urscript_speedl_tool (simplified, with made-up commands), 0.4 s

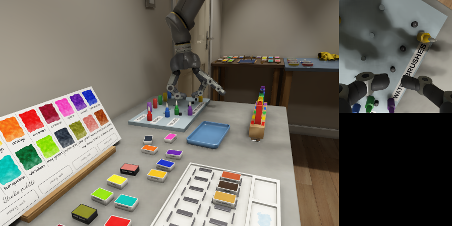R 68 250 860, 11 99 -1, 99 -11 -3, 17, tips 0 -22 158, 30 125 157, 0 19 160, -30 124 157. Base. Camera 302, -1 34 94, 100 4 0

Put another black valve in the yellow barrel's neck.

speedl(in_tool([0.000, -0.005, 0.045, 0.01, 0.02, 0.00]), a=5)
rq_move(226)
set_thumb([0.000, 0.000, 0.000])
set_index([0.000, 0.000, 0.000])
set_middle([0.000, 0.000, 0.000])
set_ring([0.000, 0.000, 0.000])
set_base([0.000, 0.000, 0.000])
